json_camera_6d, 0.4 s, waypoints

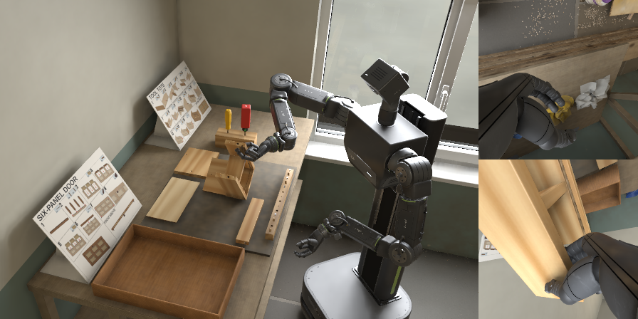R -1 -43 1830, -93 -32 -20, -25 92 -31, 9, tips 12 26 104, 21 47 106, 5 48 104, -9 35 47, -18 35 43. L 236 360 1931, -93 14 -33, 7 -84 -55, 34, tips 13 -16 104, 20 -63 105, 5 -62 105, -8 -34 56, -18 -33 50. Base. Camera 2134, 2 -81 -58
{"right": {"position": [-0.001, -0.043, 1.830], "rotation": [-0.278, 0.240, 0.930, -0.247, 0.918, -0.311], "gripper": 0.009, "thumb": [0.012, 0.026, 0.104], "index": [0.021, 0.047, 0.106], "middle": [0.005, 0.048, 0.104], "ring": [-0.009, 0.035, 0.047], "little": [-0.018, 0.035, 0.043]}, "left": {"position": [0.236, 0.360, 1.931], "rotation": [0.354, 0.532, -0.769, 0.070, -0.835, -0.545], "gripper": 0.034, "thumb": [0.013, -0.016, 0.104], "index": [0.020, -0.063, 0.105], "middle": [0.005, -0.062, 0.105], "ring": [-0.008, -0.034, 0.056], "little": [-0.018, -0.033, 0.050]}, "base": [0.000, 0.000, 0.000]}

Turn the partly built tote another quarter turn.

{"right": {"position": [0.011, -0.083, 1.853], "rotation": [-0.316, 0.360, 0.878, -0.273, 0.851, -0.448], "gripper": 0.000, "thumb": [0.021, 0.072, 0.069], "index": [0.013, 0.018, 0.088], "middle": [0.003, 0.024, 0.088], "ring": [-0.009, 0.035, 0.047], "little": [-0.018, 0.035, 0.042]}, "left": {"position": [0.236, 0.361, 1.930], "rotation": [0.355, 0.536, -0.766, 0.075, -0.833, -0.548], "gripper": 0.034, "thumb": [0.013, -0.015, 0.105], "index": [0.020, -0.063, 0.105], "middle": [0.005, -0.062, 0.105], "ring": [-0.008, -0.034, 0.055], "little": [-0.018, -0.033, 0.050]}, "base": [0.000, 0.000, 0.000]}
